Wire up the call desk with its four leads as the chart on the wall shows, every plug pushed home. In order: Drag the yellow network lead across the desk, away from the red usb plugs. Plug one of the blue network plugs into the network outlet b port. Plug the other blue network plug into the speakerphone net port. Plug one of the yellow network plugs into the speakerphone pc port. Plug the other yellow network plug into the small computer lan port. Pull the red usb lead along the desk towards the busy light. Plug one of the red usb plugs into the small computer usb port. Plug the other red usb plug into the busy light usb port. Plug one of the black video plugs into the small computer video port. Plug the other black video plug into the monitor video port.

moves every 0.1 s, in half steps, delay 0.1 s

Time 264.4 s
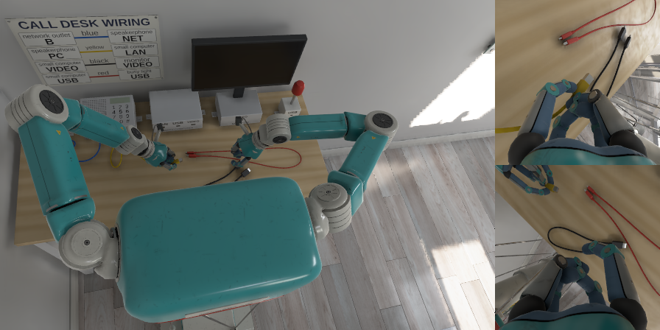C563 R529752378451587499587549502000t500512606i518500623m500485579r482500623e627698378 L475776382555583512571446545000t500487606i511500622m500515579r489500622e410672357

Rt500504496 L494500511501468508500
L494500513499466508500
L494500513499466506500
Rt500503497 L495500515501466506500
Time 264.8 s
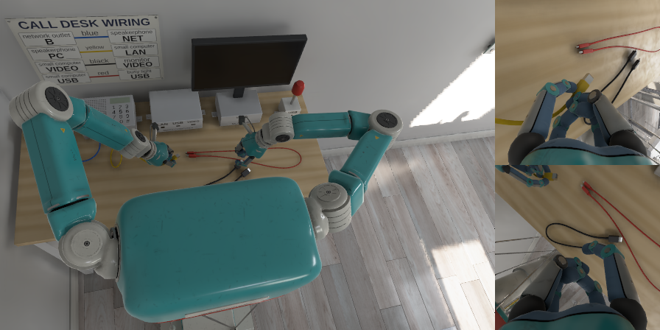C563 R531751378453588499588547502000t500513605i518500623m500485579r482500623e628695377 L474777385545586524561451562000t500488605i511500622m500515579r489500622e413670357

R500496498 L495502515501466506500e507508505
L497502518501466506500e507510505
L497502518501468504500e511506506
L499500520501466504500e521508510
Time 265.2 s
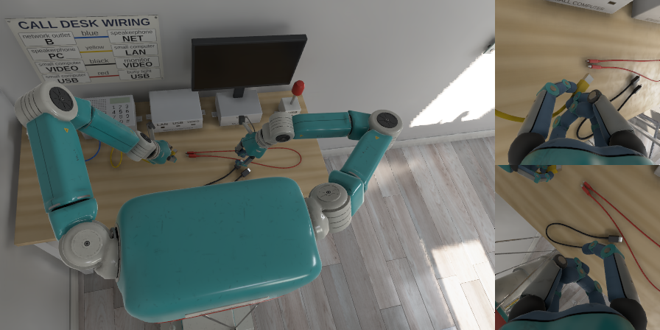C563 R531751377453588498588547502000t500513605i518500623m500485578r482500623e628695377 L472778389534587535545452576000t500487605i511500622m500515579r489500622e415671358

L501500520501466504500
L501504520501466504500
Rt500503497 L500506522501466504500
L502506525501466504500
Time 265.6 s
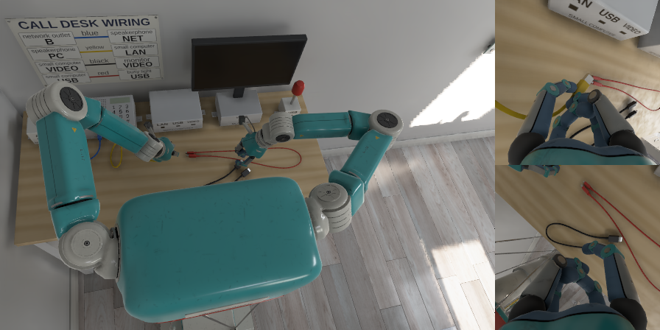C563 R531751377453588499588547502000t500513605i518500623m500484578r482500623e628695377 L472779394521588543525453584000t500487605i511500622m500515579r489500622e420672360

L502510527501466504500
L502514527501466504500
L503516529501466504500
L505520531501466504500
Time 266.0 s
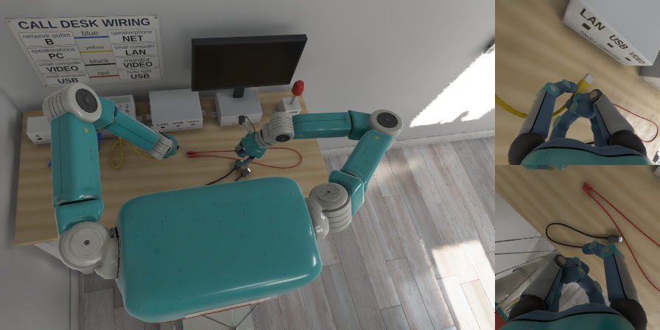C563 R531751377453588499588547502000t500513605i518500623m500485579r482500623e628695377 L472782401507588547504452588000t500487606i511500622m500515579r489500622e426676363

L505524531501468504500
L506524525501472504500
L505518519501478504500
L502508511502486502500
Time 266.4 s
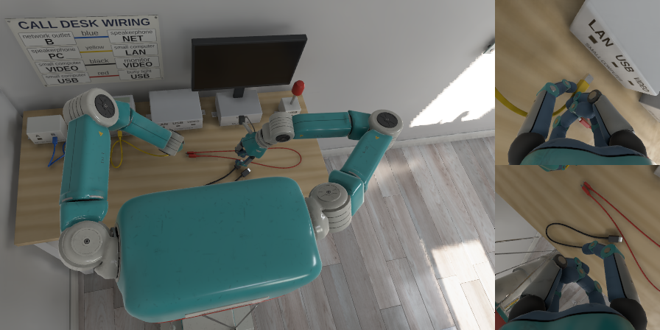C563 R531751378453588499588547502000t500513605i518500623m500485578r482500623e628695377 L473788407493588548486452586000t500488605i511500622m500515579r489500622e435682365

R500498498
L500498500500500500500
hold
hold
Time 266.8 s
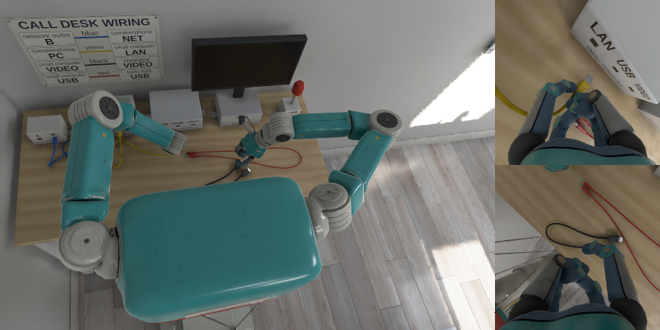C563 R531751377453588499588547502000t500513605i518500623m500484578r482500623e628695377 L473788408491587548483451586000t500487605i511500622m500515579r489500622e437684365

L485496508503500494500
L467494517504498490500
L460494522504498489500
L464494522504500488500
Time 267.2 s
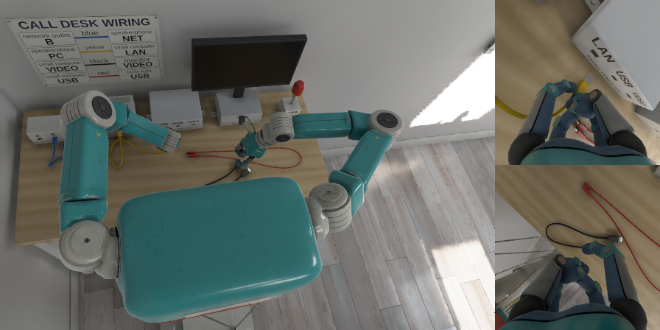C563 R531751377453588499588547502000t500513605i518500623m500485579r482500623e628695377 L468788411495587549480451585000t500487605i511500622m500515579r489500622e433684365

L478496512503500492500
hold
hold
hold
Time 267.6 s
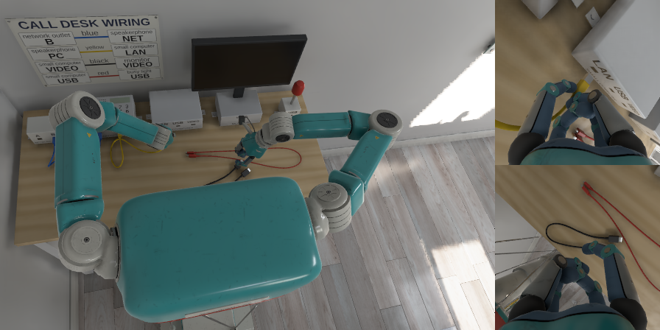C563 R531751377453588498588547502000t500513605i518500623m500485578r482500623e628695377 L464788413499586551478450584000t500488605i511500622m500515579r489500622e426685364

L499498506499498506500
L498498512498498510500
L500498512501500508500
L499496508501500504500
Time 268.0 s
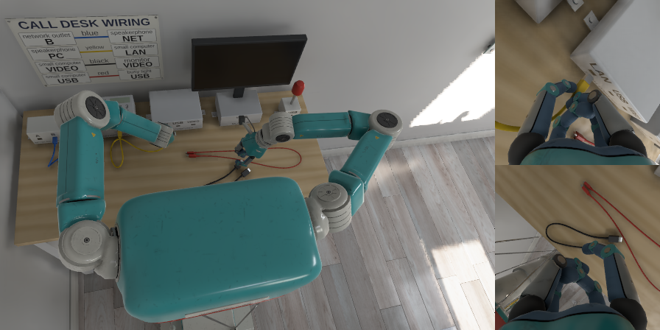C563 R531751378453588499588547502000t500513605i518500623m500484578r482500623e628695377 L464788415494586550479450584000t500487605i511500622m500515579r489500622e429685364

L499496504
L499496504
hold
L500498502
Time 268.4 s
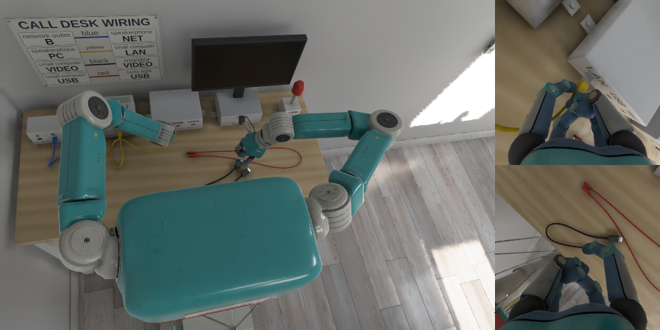C563 R531751377453588499588547502000t500512605i518500623m500485579r482500623e628695377 L464788416493586551480449584000t500487605i511500622m500515579r489500622e430685365

L499496504
hold
L500496502
hold
hold
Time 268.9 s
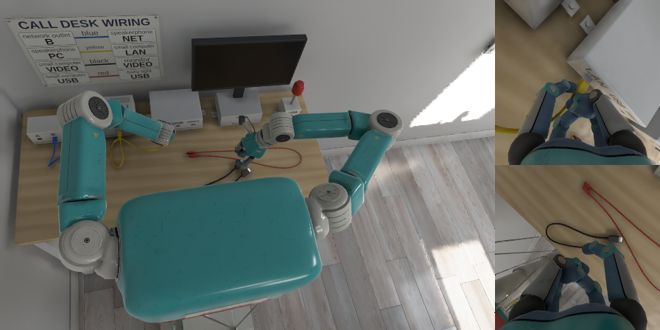C563 R531751377453588499588547502000t500513605i518500623m500485578r482500623e628695377 L464788417494586550480449584000t500487605i511500622m500515579r489500622e431685365

hold
L502496502498500510500e514502502
L502496502495500515500e518506503
L499496504499500504500
L497496504504500487500
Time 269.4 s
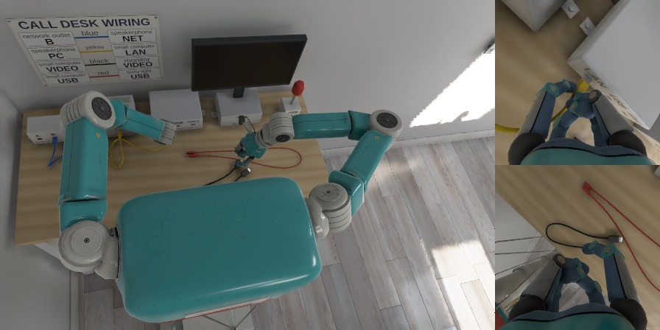C563 R531751377453588499588547502000t500513606i518500623m500484578r482500623e628695377 L464788417489586549483450585000t500487605i511500622m500515579r489500622e432685365

L495496503505500481500
L495496503503500482500
L497496504500500500500
L499496504497500516500
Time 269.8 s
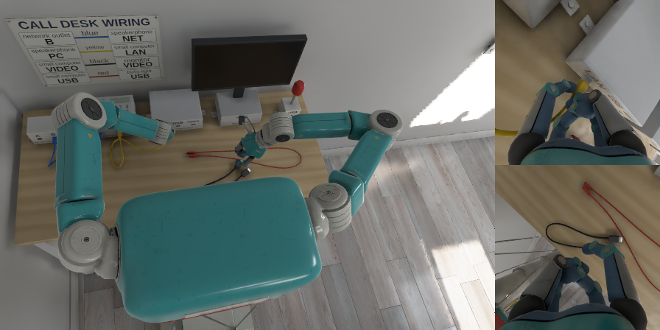C563 R531751377453588499588547502000t500513605i518500623m500485579r482500623e628695377 L464788417498586551477450584000t500487605i511500622m500515579r489500622e426686364

hold
L499496504502500502500
hold
L497496504502500498500
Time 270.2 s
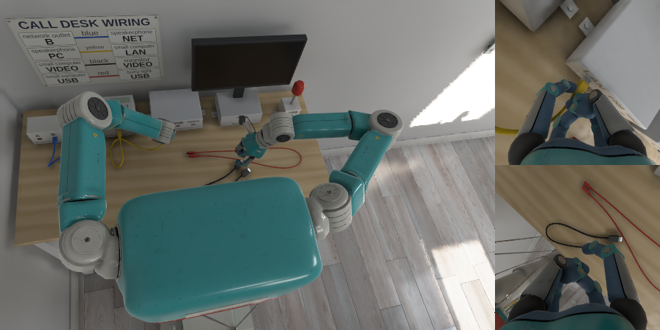C563 R531751377453588499588547502000t500513605i518500623m500485578r482500623e628695377 L464788418492586550481450584000t500487605i511500622m500515579r489500622e430686365

hold
hold
hold
L499496504499500506500
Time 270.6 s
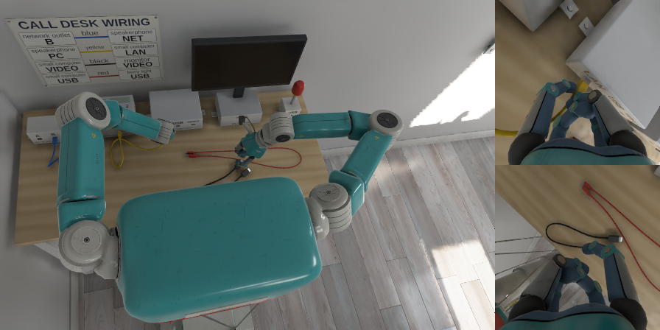C563 R531751377453588499588547502000t500513605i518500623m500484578r482500623e628695377 L464788418493586550480450584000t500487605i511500622m500515579r489500622e429686364

L499496506498500510500
L497496506502500500500
L495496505504498487500
L495496507
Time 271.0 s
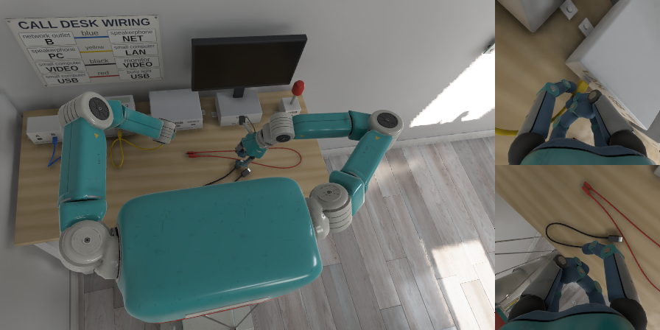C563 R531751377453588499588547502000t500513605i518500623m500485579r482500623e628695377 L464788418493586550481450584000t500487605i511500622m500515579r489500622e431686365

L497496508502500498500
L499496508501500504500
L497494508499500508500
L497494508499500504500
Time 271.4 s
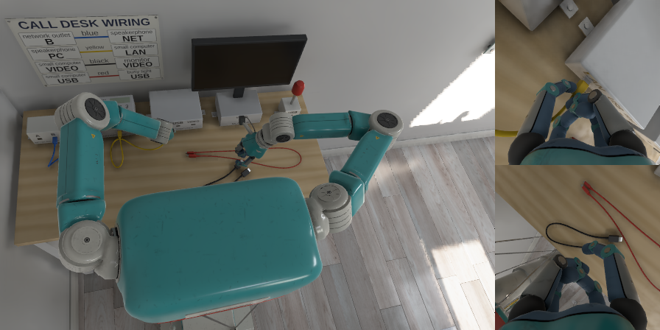C563 R531751377453588499588547502000t500513605i518500623m500485578r482500623e628695377 L463788418494586550480450584000t500487605i511500622m500515579r489500622e429686364

hold
L497496508502500498500
hold
hold
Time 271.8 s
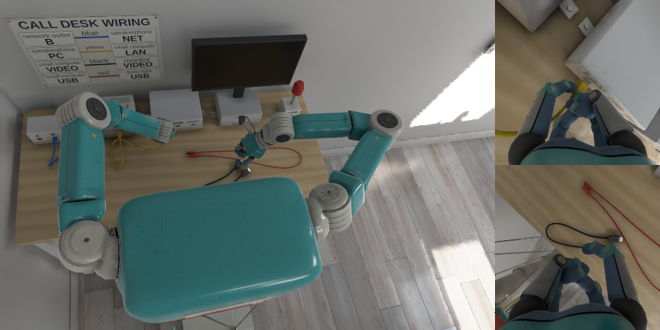C563 R531751377453588499588547502000t500513605i518500623m500484578r482500623e628695377 L463788418494587549480450585000t500487605i511500622m500515579r489500622e429686364

hold
Lt500495490i511500499r490500499
hold
L497494506t500495490r489500499
Lt500496496i510500500r488500499
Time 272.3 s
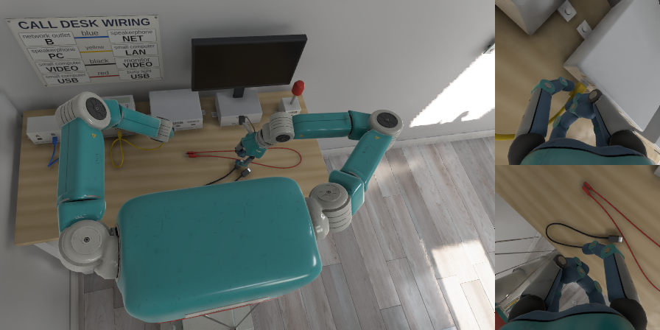C563 R531751378453588498588547502000t500513605i518500623m500485578r482500623e628695377 L463788419494586550480450584000t500487601i517500621m500515578r483500621e429686364

Lt500497499i503500501r496500501
Lt500497500i500500502r500500502
Lt500497500i497500502r503500503
Lt500497499
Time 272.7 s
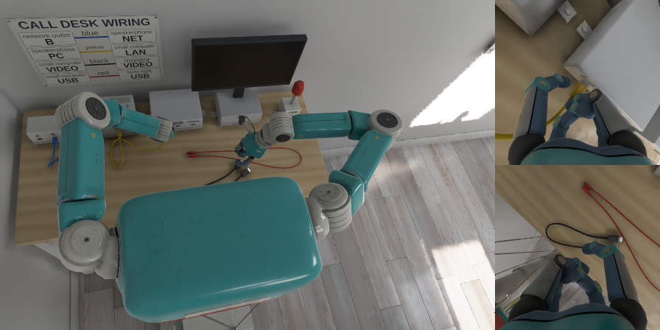C563 R531751377453588499588547502000t500513605i518500623m500485578r482500623e628695377 L463788419494586550480450584000t500487604i522500622m500516578r477500622e429686364

L500498498
Lr502500500
Lt500495495
Lt500493488
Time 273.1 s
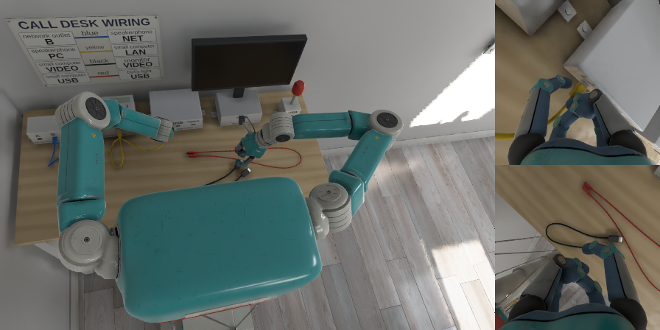C563 R531751377453588499588547502000t500513605i518500623m500484578r482500623e628695377 L463788419494586550480450584000t500487605i520500623m500515579r480500623e429686364

L500498498t500491486
L504500490505500505500t500495492
L505500483509500508500t500497497
L508500479509500508500t500498499
L505498483509500508500t500497499
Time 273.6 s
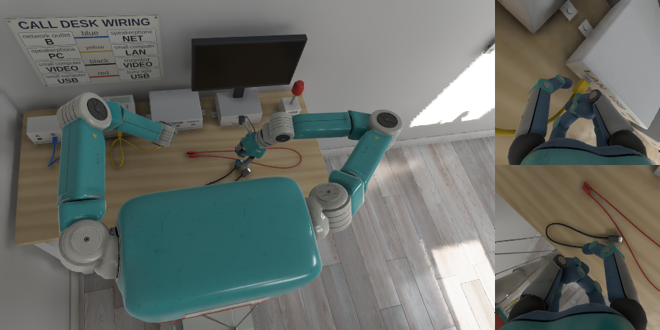C563 R531751377453588499588547502000t500513605i518500623m500485578r482500623e628695377 L464788417491584554482446582000t500486602i520500623m500515578r480500623e430687365

L504498489t500497499
Lt500497499
hold
L500498498
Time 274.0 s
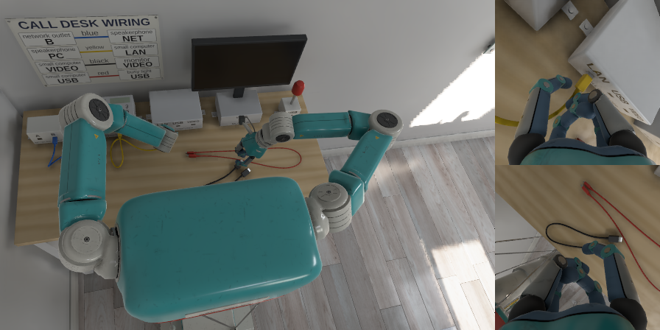C563 R531751377453588499588547502000t500513605i518500623m500485578r482500623e628695377 L464788415488582556483443580000t500487605i520500623m500515578r480500623e430687365

L500498498502500500500i491500500r508500500
Li488500500r512500499
Li487500499r513500499
Li489500497r511500497
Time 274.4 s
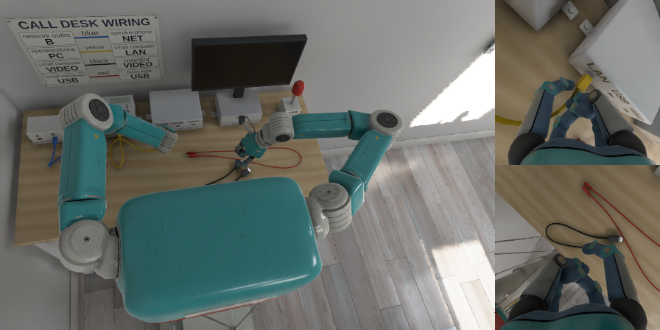C563 R531751377453588499588547502000t500513605i518500623m500484578r482500623e628695377 L464788415488582557483442580000t500488606i513500624m500515579r487500623e430688365

Li488500495r508500497
Li485500493r512500494
Lr516500493
Lr517500492
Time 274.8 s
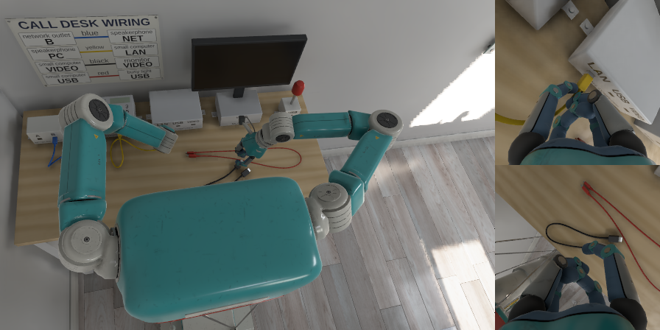C563 R531751377453588499588547502000t500513605i518500623m500485578r482500623e628695377 L464788415488582557483442580000t500487606i508500623m500515579r491500623e430688365

Lr518500491
Lr521500486
hold
hold
L495496507
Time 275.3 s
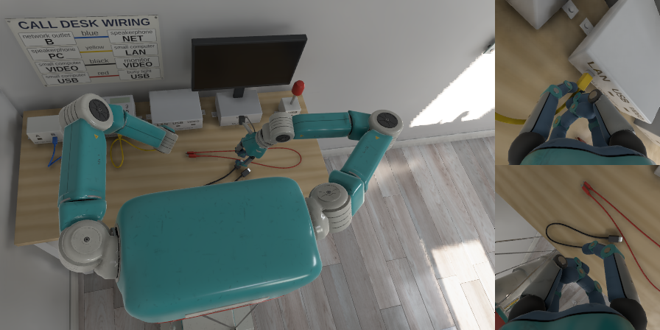C563 R531751377453588499588547502000t500513605i518500623m500485578r482500623e628695377 L464788415489582557484442580000t500487606i509500624m500515579r493500624e430688365

L494496513
L491494519
L490494521t500496496r504500497
L491496519r505500494
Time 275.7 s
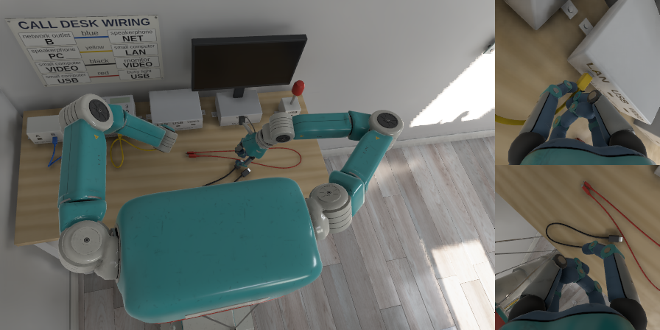C563 R531751377453588499588547502000t500513605i518500623m500484578r482500623e628695377 L464788416489582556484443580000t500487606i510500624m500515579r494500623e430688365

hold
Lt500497497r510500492
L494494513r516500490
Lr518500490
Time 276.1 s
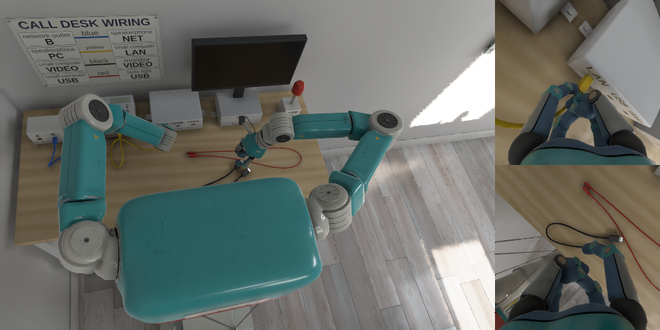C563 R531751377453588499588547502000t500513605i518500623m500485578r482500623e628695377 L464788416489582556484443581000t500487605i507500623m500515579r490500622e430688365

L493492517
L492492523
hold
hold
Lr510500497
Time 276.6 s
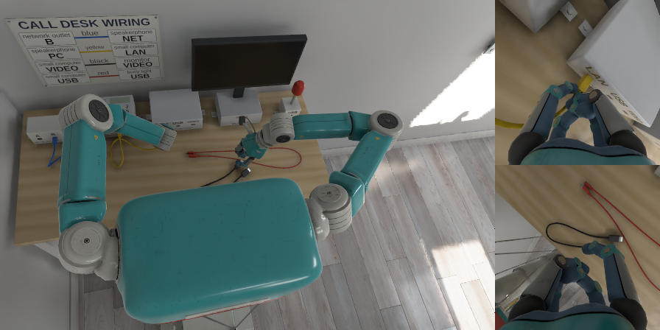C563 R531751377453588499588547502000t500513605i518500623m500485578r482500623e628695377 L464788417489583555484444581000t500487605i508500623m500515578r491500622e430688365

Lt500497497r514500495
hold
L493494519t500496496r516500493
L494496511r518500490
L496498501r520500487
L499500494
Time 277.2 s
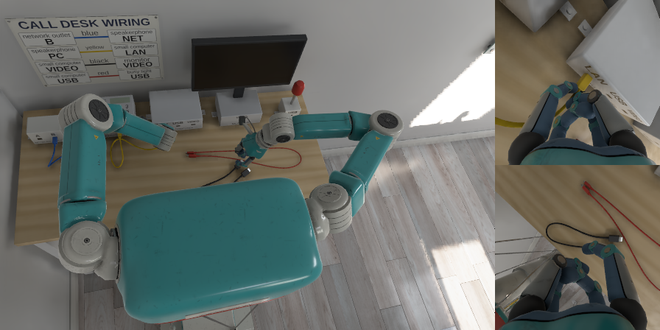C563 R531751377453588499588547502000t500513605i518500623m500484578r482500623e628695377 L464788416489582556484443581000t500487605i509500624m500515579r493500624e430687365

L500500490
Lt500497497r505500496
Lr507500494
Lt500497498
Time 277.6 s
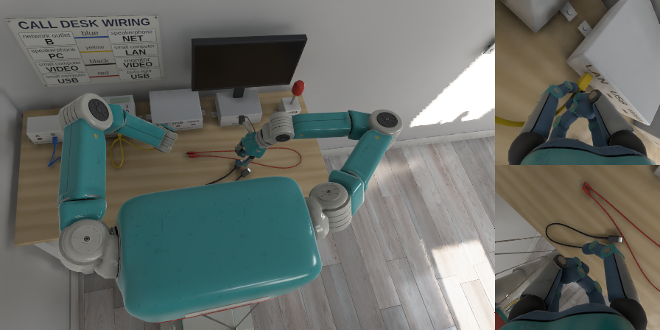C563 R531751378453588498588547502000t500513605i518500623m500485578r482500623e628695377 L464788416488581557484442580000t500487605i509500624m500515579r493500624e430688365

Lr511500492
Li511500500r489500500
Lr489500499
Li511500500
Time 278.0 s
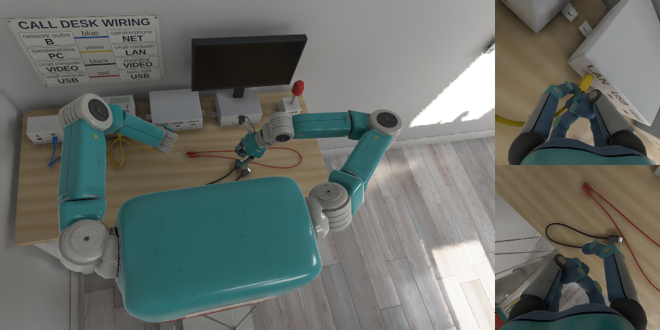C563 R531751378453588498588547502000t500513605i518500623m500485578r482500623e628695377 L464788416488581557484442580000t500487606i509500623m500515578r489500622e430688365

Li512500500r489500501
Li508500500r495500501
Lt500496496i504500500r498500501
hold
